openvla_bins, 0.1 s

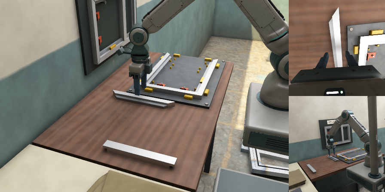R -15 -30 1109, 1 87 50, 38 -47 80, 55. Camera 588, -1 -87 -50

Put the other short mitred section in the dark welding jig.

128 130 129 128 128 128 129
